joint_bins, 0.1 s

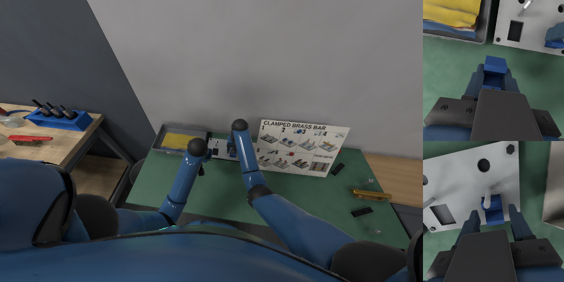R joints -18 26 81 0 -107 18, 562 -55 894, 0 0 -100, 0 -100 0, 55. L joints -20 2 126 -7 -109 16, 457 105 964, 34 0 -94, -1 -100 0, 35. Torso joints 705. Base. Head 9 54. Camera 103 11 1621, 57 9 -81, 15 -99 0

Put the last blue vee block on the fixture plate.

129 125 140 128 122 127 149 128 129 127 128 127 128 1 128 128 128 128 128 128
